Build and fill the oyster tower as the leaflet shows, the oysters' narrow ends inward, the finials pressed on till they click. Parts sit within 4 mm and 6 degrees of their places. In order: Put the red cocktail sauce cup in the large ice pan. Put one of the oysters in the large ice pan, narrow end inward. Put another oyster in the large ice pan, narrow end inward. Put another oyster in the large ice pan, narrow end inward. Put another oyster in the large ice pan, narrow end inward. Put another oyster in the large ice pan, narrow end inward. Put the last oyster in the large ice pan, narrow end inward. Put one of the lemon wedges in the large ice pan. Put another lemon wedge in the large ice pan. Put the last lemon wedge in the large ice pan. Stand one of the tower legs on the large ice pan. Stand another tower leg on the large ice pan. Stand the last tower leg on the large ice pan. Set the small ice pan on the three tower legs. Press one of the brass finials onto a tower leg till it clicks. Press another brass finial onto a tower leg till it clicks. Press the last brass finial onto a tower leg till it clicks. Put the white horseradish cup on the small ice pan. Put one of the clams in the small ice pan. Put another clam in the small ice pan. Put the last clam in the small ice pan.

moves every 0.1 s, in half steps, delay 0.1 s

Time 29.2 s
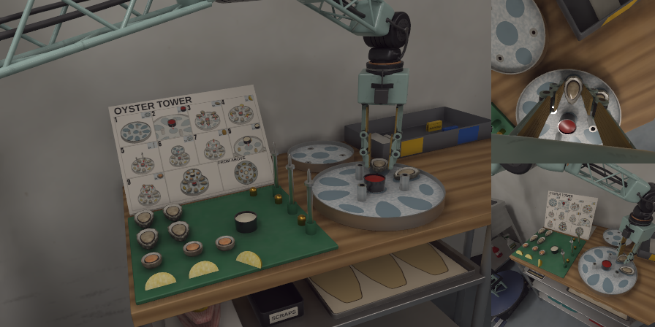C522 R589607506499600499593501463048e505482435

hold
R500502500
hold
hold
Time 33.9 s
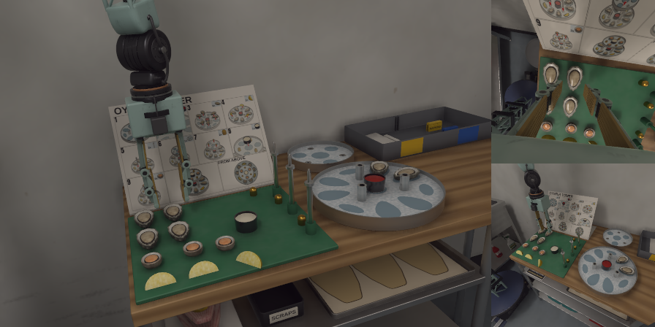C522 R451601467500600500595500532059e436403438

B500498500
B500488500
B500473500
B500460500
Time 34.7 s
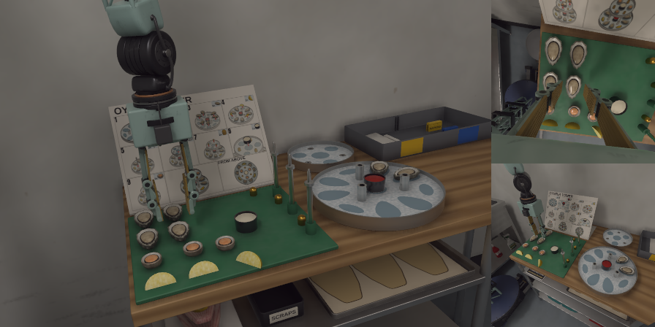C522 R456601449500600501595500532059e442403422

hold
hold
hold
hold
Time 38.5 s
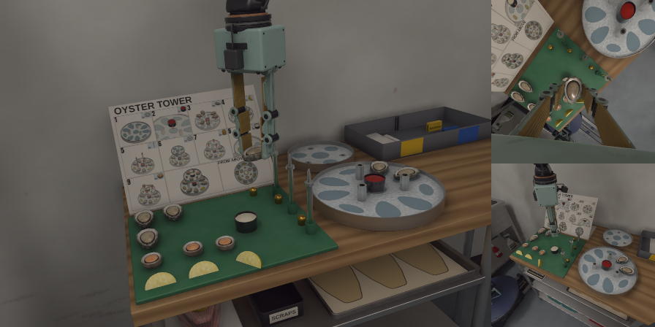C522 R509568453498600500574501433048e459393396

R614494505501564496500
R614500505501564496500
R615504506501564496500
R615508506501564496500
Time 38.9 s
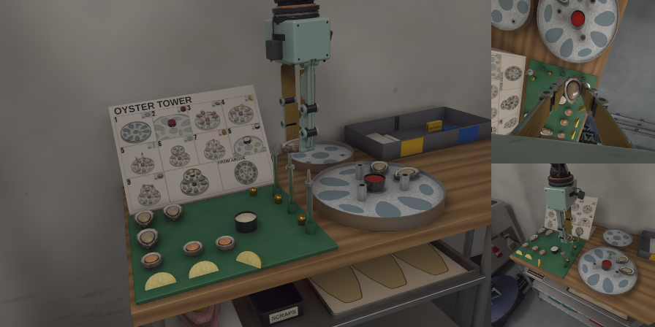C522 R532567454499600500536500407048e470399395

R614514505501564496500
R612520505501564496500
R610526506501562496500
R612532505501562496500
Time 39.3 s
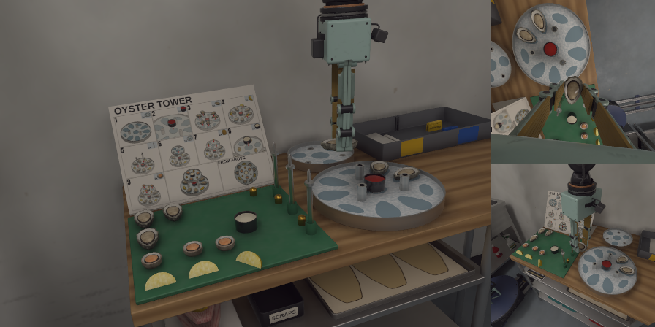C522 R555569455498600499491499400048e483410396

R610540506501562496500
R608548507502562495500
R604562506502560495500
R599572505502556495500
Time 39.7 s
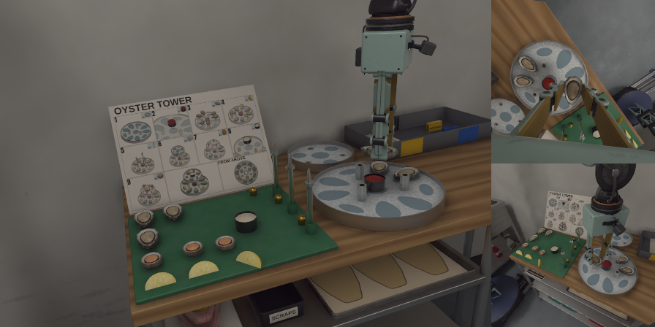C522 R579579457498600499444498417048e501432398

R589588505502548495500
R572598505502540493500
R546598503502526493500
R526586501502514493500
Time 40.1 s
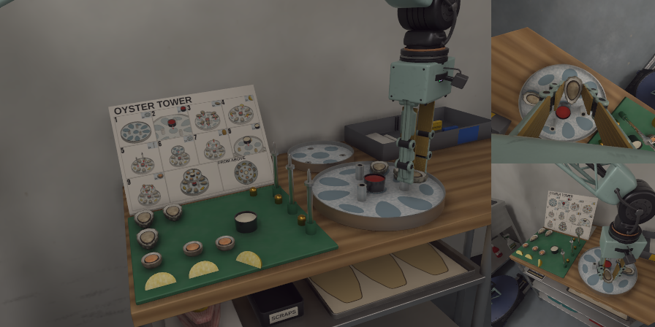C522 R594595457498600499424498435048e511448400

R511564502502506495500
R503546501
R498524501
R498514501
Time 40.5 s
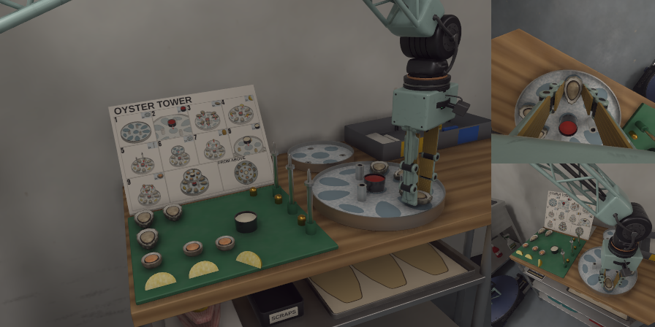C522 R596607458500600500421500439048e514458401

hold
hold
hold
R500500500500500500511
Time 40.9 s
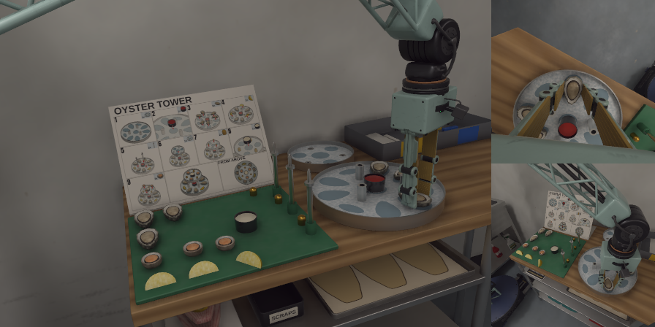C522 R596608458500600500421500438048e514459402

hold
hold
hold
R500498500
R500486500
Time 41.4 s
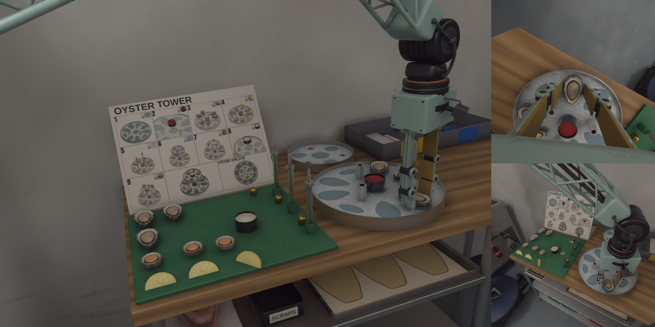C522 R596608458500600500421500438059e514459402

R498468501
R492436501
R480410503
R459390504500504500500
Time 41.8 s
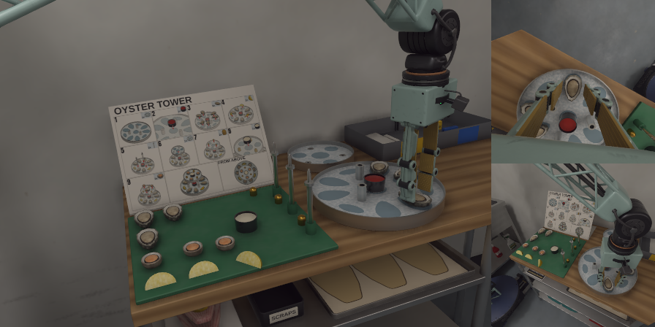C522 R595602458501600500421501438059e513454401

R437388507
R414400509499506503500
R396414513497508503500
R382434514497508503500
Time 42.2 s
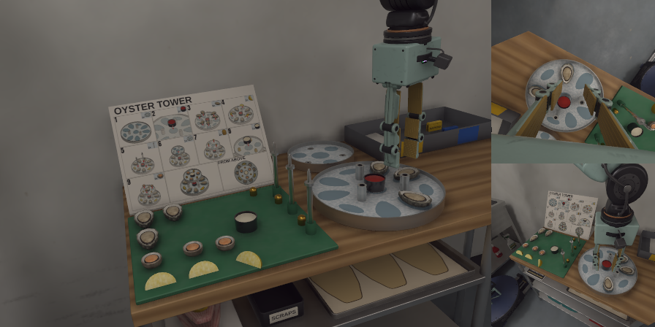C522 R583580459502600501420502441059e502433398

R374446515497508503500
R370460516498508505500
R366470517498510505500
R364482516498510505500
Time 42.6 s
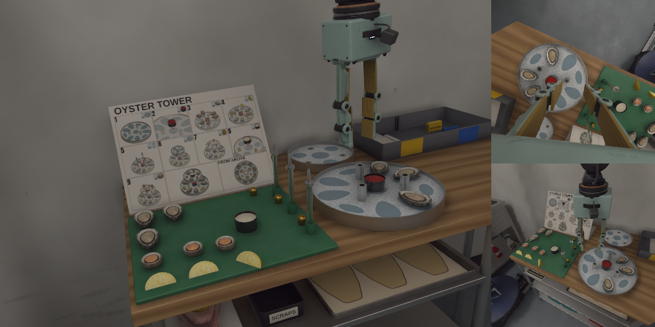C522 R558568462503600501416503446059e485413398

R364488516498508505500
R364496516498508505500
R362504517498510505500
R361510515499510504500
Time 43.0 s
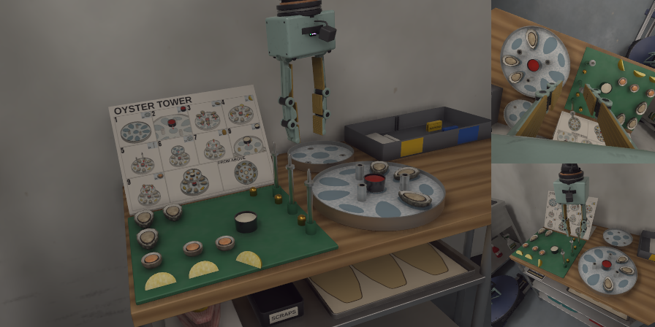C522 R531566464503600500413503451059e469402400

R364514516499508504500
R366520515500508506500
R366526517500510506500
R366534515498510505500
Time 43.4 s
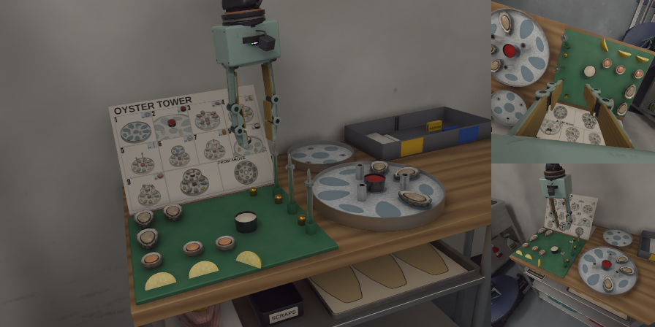C522 R503568467503600501410503457059e454395404

R367538515498508505500
R370546516499508504500
R374554515501508504500
R380564515501508504500
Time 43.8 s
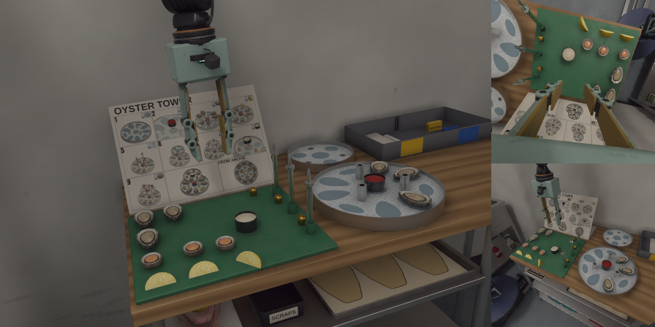C522 R476575470502600500407502463059e441394411

R390574513499508504500
R412578510499506504500
R437578507
R465566504501502504500
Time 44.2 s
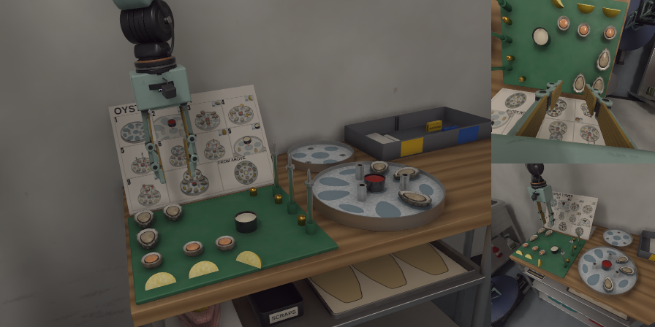C522 R454590472502600499405502468059e432400422

R485550501
R496530501
R500516500
hold
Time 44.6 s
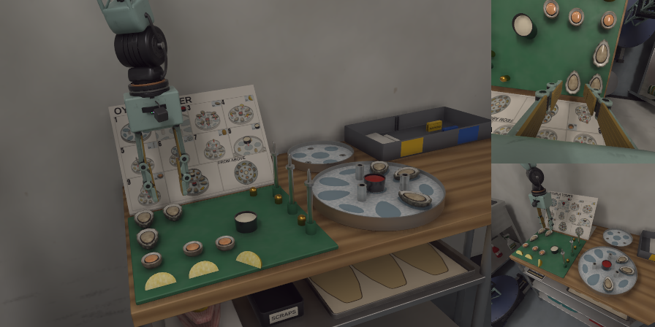C522 R449600473501600499405501469059e432407429

hold
R500500500
hold
R500502500
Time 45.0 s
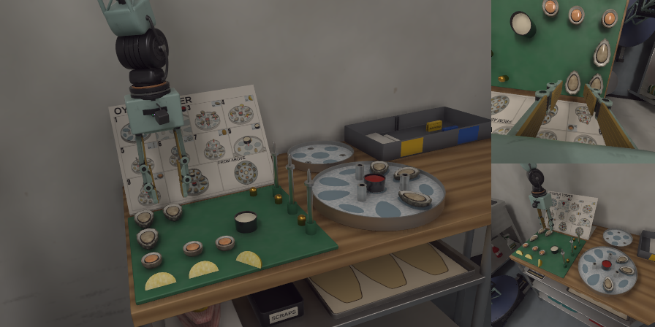C522 R449601473500600500405500469059e432408430

R500512500
R502524499
R502538499
R500546500
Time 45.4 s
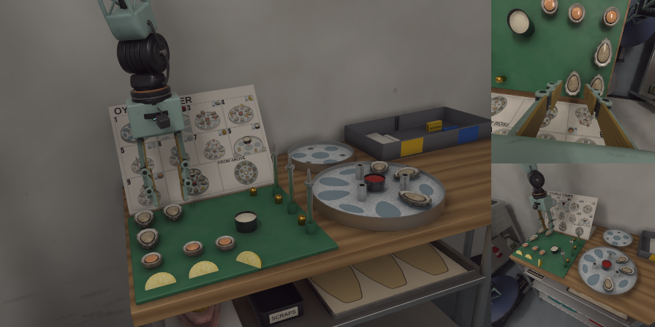C522 R449604473500600499405500469059e433410431

R500542500
R500530500
R500514500
R501506502
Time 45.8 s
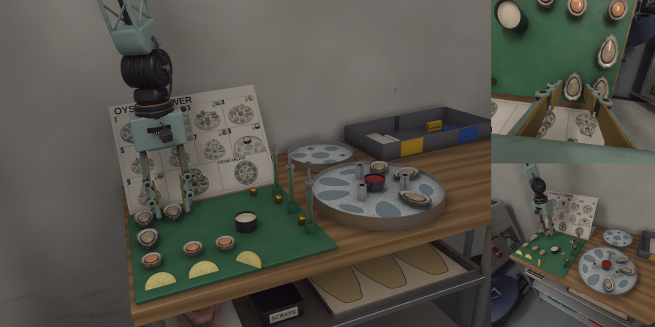C522 R449612473500600499405500469059e435416436

R500502500
hold
hold
hold
R500500500500500500486
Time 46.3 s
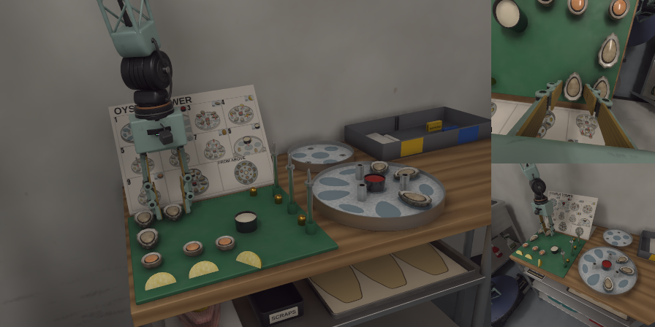C522 R449612473500600500405500469059e435417436

hold
hold
hold
hold
hold
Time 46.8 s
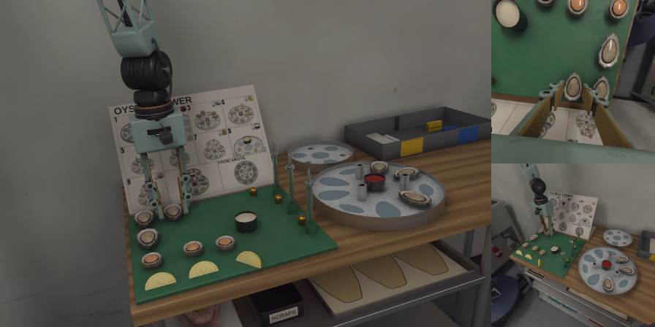C522 R449612473500600500405500469048e435417436

R500492500
R500478500
R504450499500496500500
R510420499500492500500
R528398495500484500500
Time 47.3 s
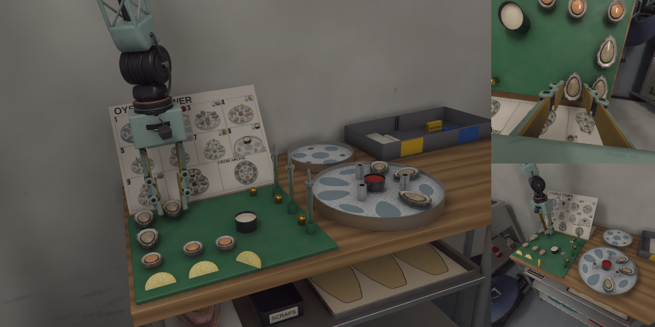C522 R449608473500600500405500468048e434413433

R550390491500470500500
R572398487498456501500
R588410486498446501500
R599428486498440501500
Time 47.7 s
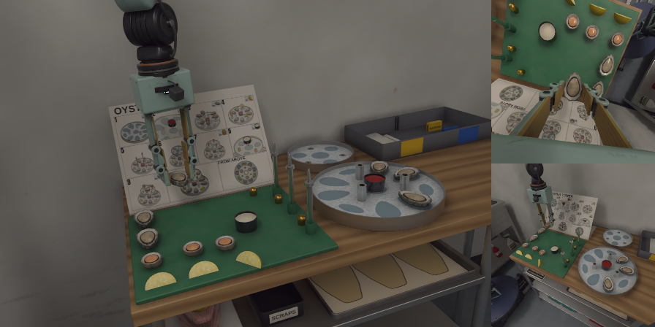C522 R461584471500600501416501446048e437396415

R604442483498436501500
R606454482497434499500
R609462483499432498500
R610470482499432498500
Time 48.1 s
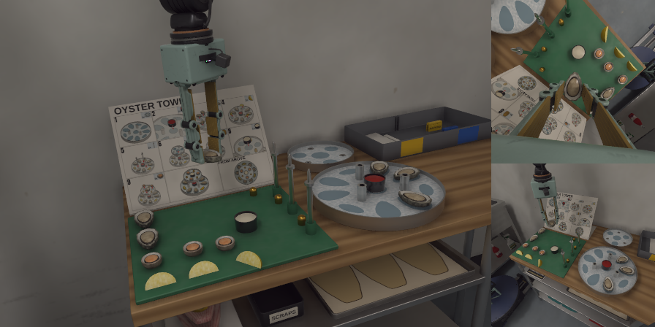C522 R479573468499600500444500417048e444393408

R612476482499432498500
R612484482501432496500
R612488480501432496500
R612496480501432496500
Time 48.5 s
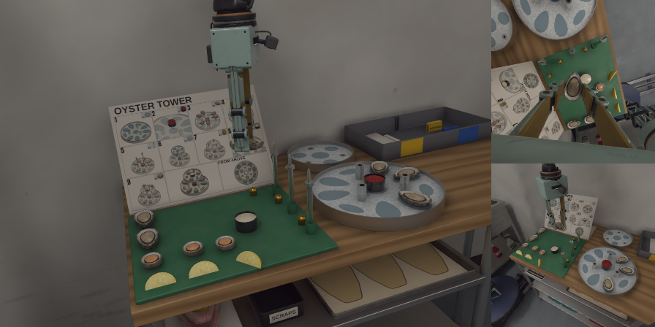C522 R502568465499600500490500401048e455395402

R612502482499432496500
R610506482499432496500
R608512481501432497500
R610518481501432497500
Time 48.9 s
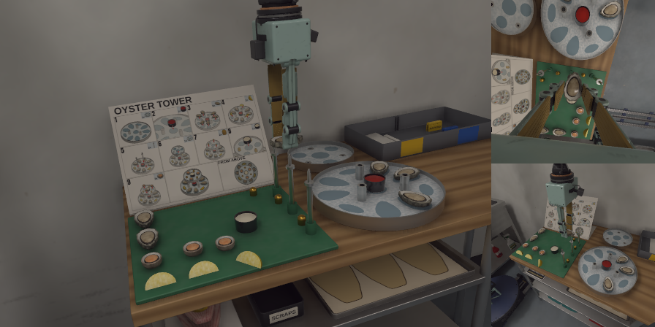C522 R524567461499600500538500407048e468400399

R610524481501434496500
R609532483501434496500
R609540483501434496500
R606552482501434496500
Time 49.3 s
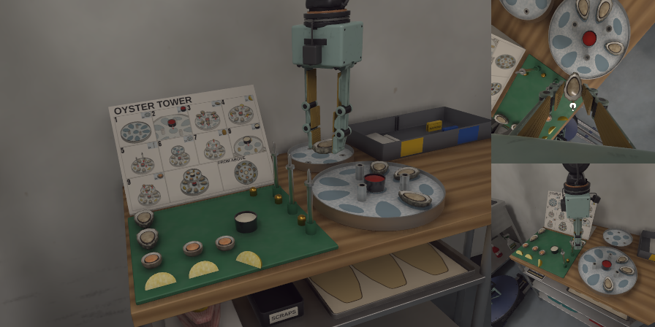C522 R547572457498600500577501436048e482410398

R602564483502436495500
R594580484502442495500
R585594487502450495500
R562600491501462496500
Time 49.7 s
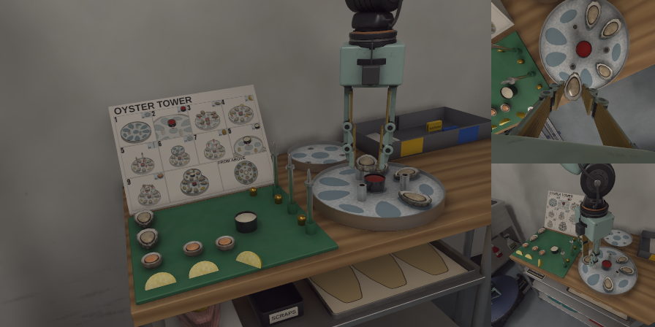C522 R568584454498600500597502476048e497426398

R539596495501476496500
R518580498502488495500
R504560501
R501538502
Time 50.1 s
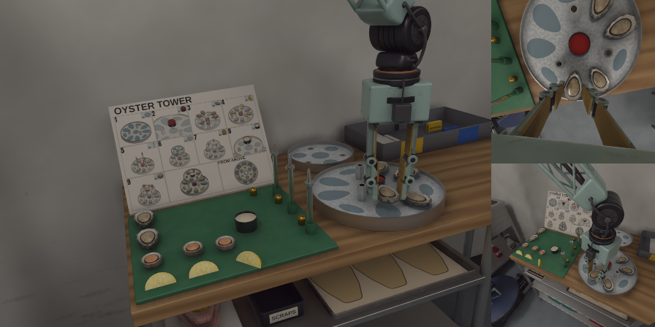C522 R577603452498600499600502497048e506442400

R499520503
hold
hold
hold
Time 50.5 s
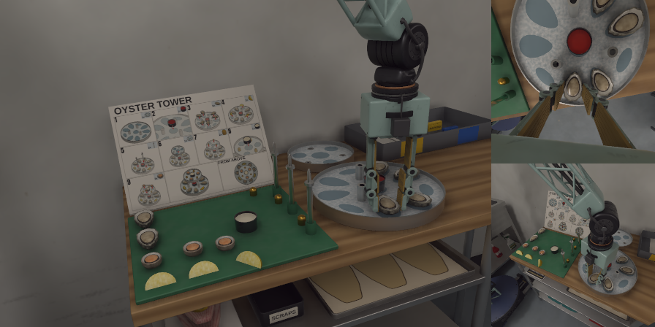C522 R578608453499600500600501497048e507444401

hold
R500502500500500500511
hold
hold
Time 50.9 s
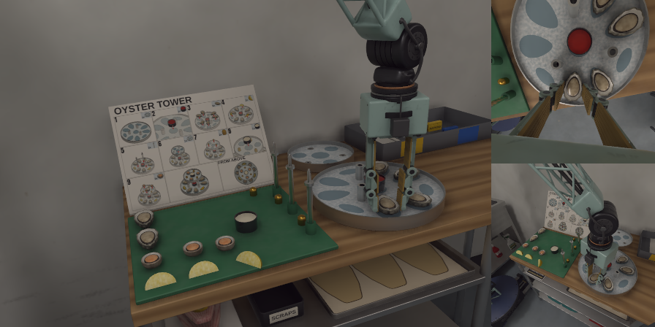C522 R577608453500600500600500496049e507444401

hold
R500496500
R500486500
R498466501
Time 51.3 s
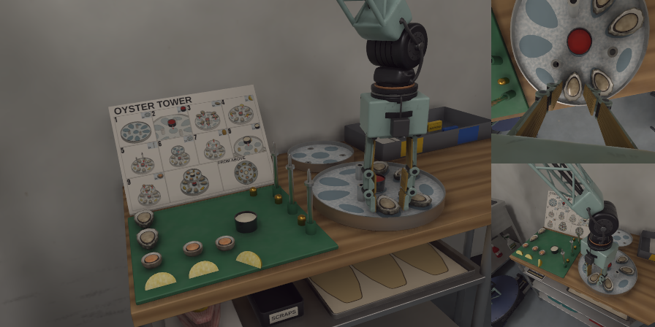C522 R578608453500600500600500496059e507444401

R494436500
R485406499
R468386499498498501500
R449380499498496501500
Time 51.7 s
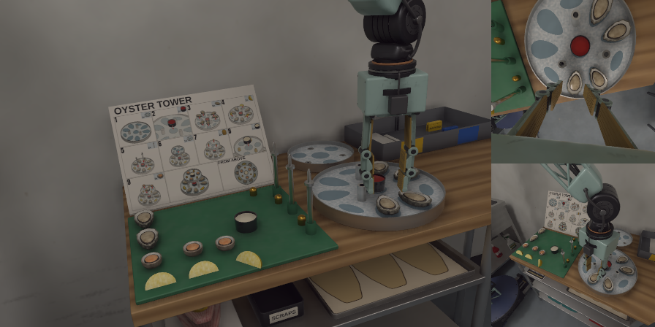C522 R575593452500600501600500496059e503435399

R423392497498494501500
R400410493499492503500
R381436493497490503500
R371456494498490505500
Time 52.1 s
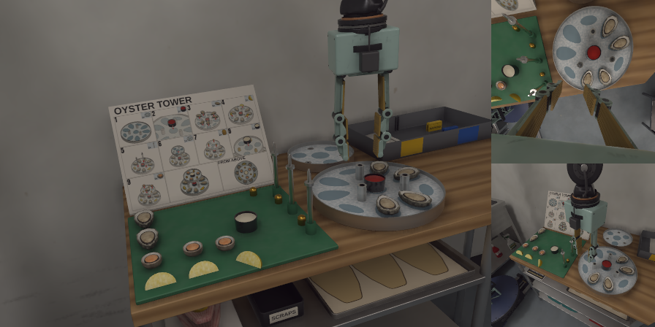C522 R559573451502600501600498501059e489414394

R364476493498490505500
R361492491498490505500
R360506494498490505500
R360514494498490505500
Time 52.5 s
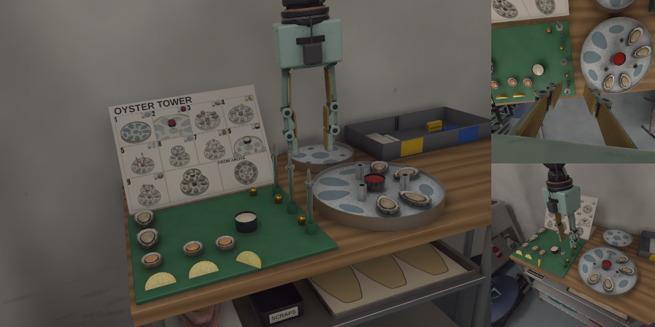C522 R531568450502600501600498508059e473399393

R364524493498490505500
R363528491498488505500
R364534493498490505500
R364538493499490504500
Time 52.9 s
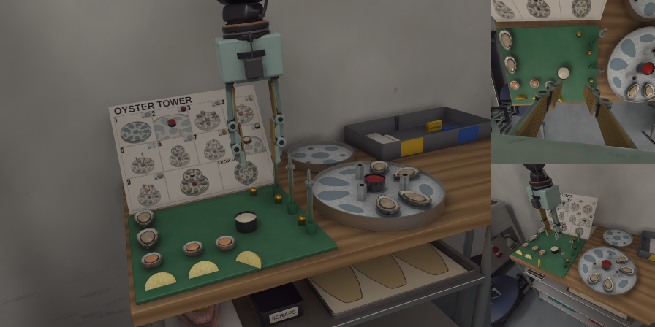C522 R500574448502600501599498517059e456391397

R366544494499490504500
R368546493499490504500
R370550493498490505500
R370552493498490505500
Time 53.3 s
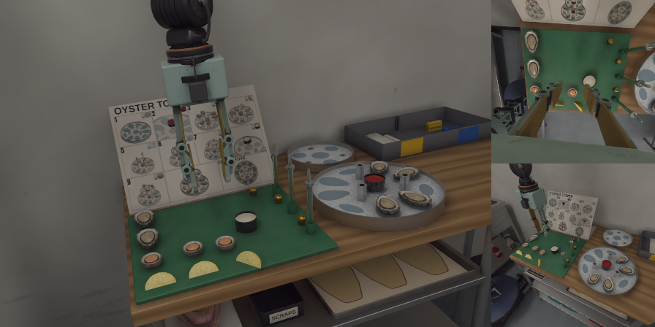C522 R476582446502600501597498523059e448391402

R373556494499490504500
R378556492499490504500
R394552493499492504500
R413546494499494504500
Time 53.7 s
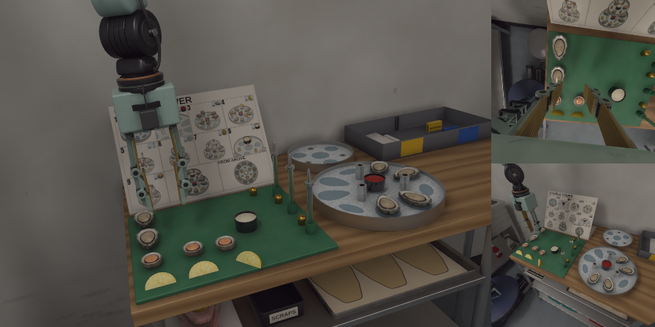C522 R451593445502600500596498529059e436394413

R441540495
R465532497499498504500
R485522499
R494514500
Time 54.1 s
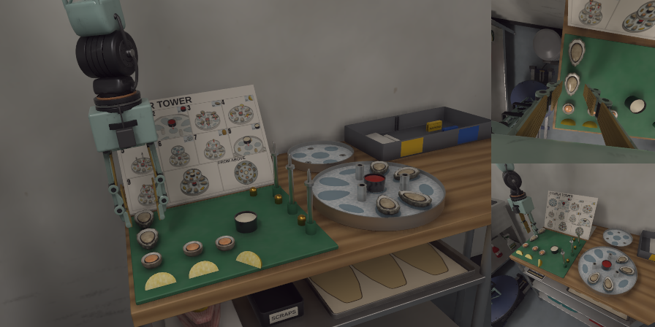C522 R440600444501600500595499531059e431399421

hold
hold
hold
R500510500
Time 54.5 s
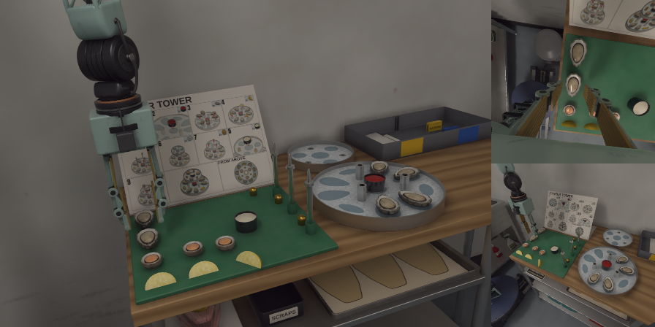C522 R440601444500600500595500531059e431401423

R500524500
R500540500
R499548498
R500542500
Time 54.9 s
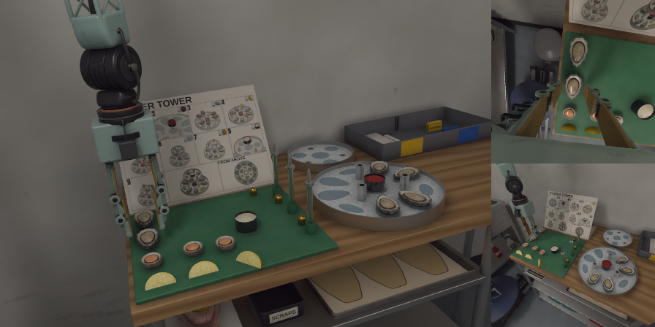C522 R440607444500600499595500532059e433404426

R500530500
R500514500
hold
R499502498
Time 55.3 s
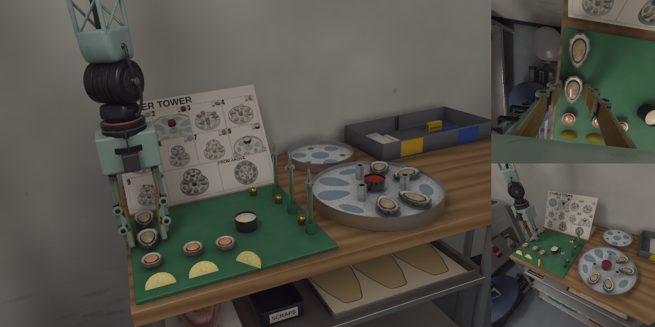C522 R440612444500600500595500531059e435410431

hold
hold
hold
R500500500500500500486
hold
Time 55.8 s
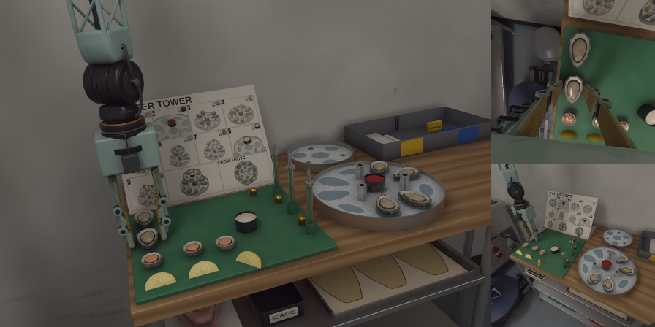C522 R440612443500600500595500531059e435411431

hold
hold
R500498500
R500486500
R503468501
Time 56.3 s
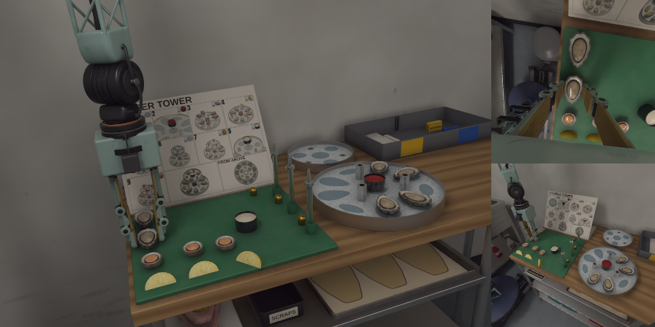C522 R440612443500600500595500531048e435410431

R515444505498496501500
R535426515498492501500
R565416528500488500500
R590416538500486500500
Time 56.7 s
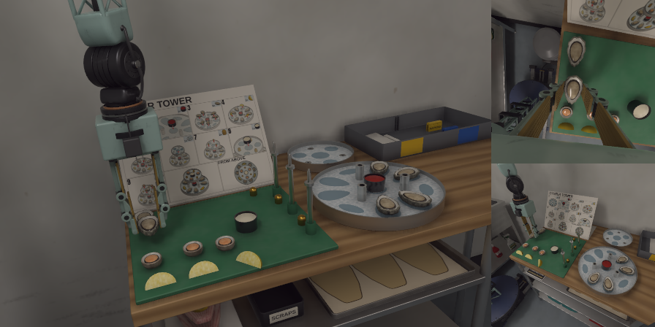C522 R443602445500600499594500534048e434402423

R605422546500484500500
R610428548499482498500
R612434548499480498500
R617440550499480498500
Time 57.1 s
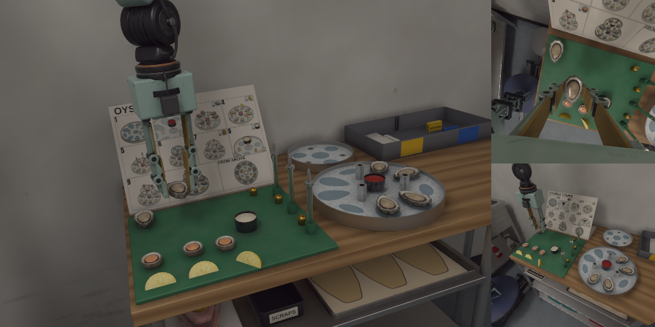C522 R462586454499600500590501545048e440394411

R620446551501480497500
R622450552501480496500
R623456554501480496500
R625464554501478496500
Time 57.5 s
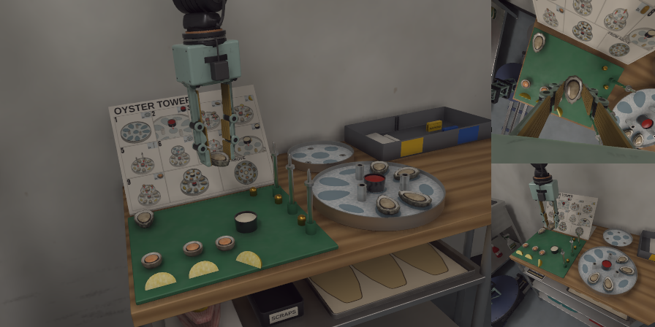C522 R486574464499600499582502557048e449394406

R627474555503478497500
R627480555503478497500
R628492557502480495500
R628504557502480495500
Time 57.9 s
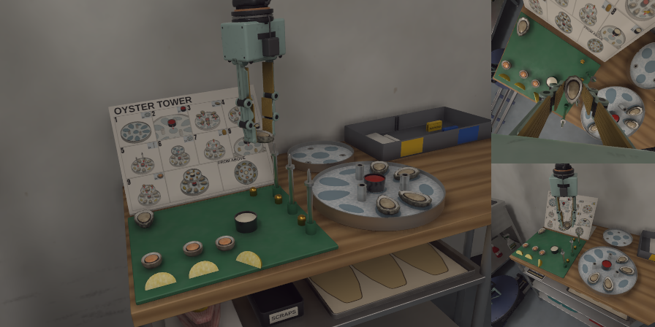C522 R511567476498600499572502569048e460402408

R627524555502478495500
R625544554502478495500
R611570550502482495500
R596592543504484494500
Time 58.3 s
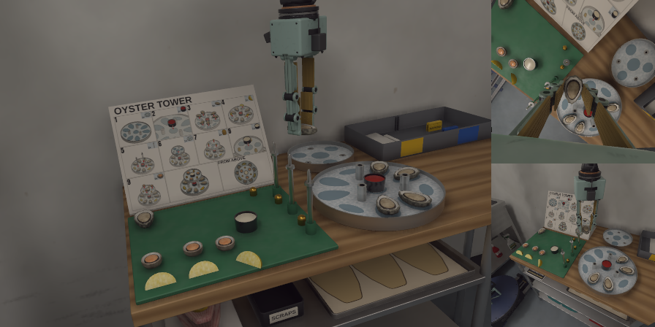C522 R537570487498600498561503579048e475419415

R573614532504488494500
R553624524504492494500
R531618515504496494500
R515602507
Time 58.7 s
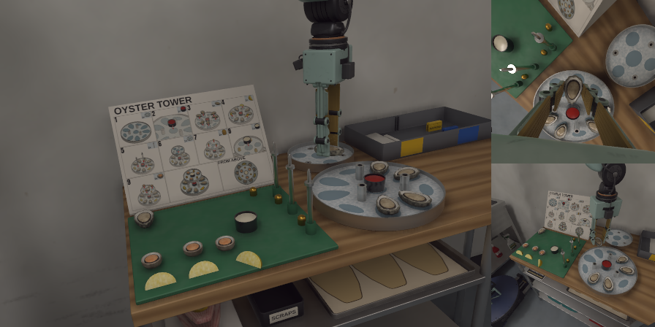C522 R553593495498600498553503585048e488447424

R505572502504498494500
R500552500
R500530500
R500514500
